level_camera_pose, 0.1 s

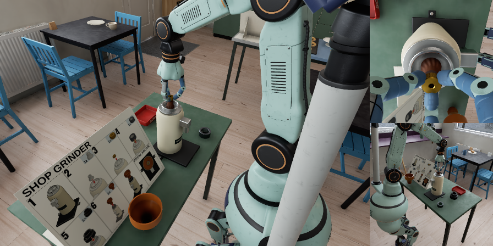R -28 461 706, 1 100 0, 57 0 -82, 17, tips 0 -16 145, 14 8 146, -14 8 145. Base. Camera 742, 4 64 77, 100 -6 0
R493615426501600500557500418017t500500500i500500500m500500500 B500500500

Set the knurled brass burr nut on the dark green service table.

R493615426501600500557500418002t500522486i471482478m528483479
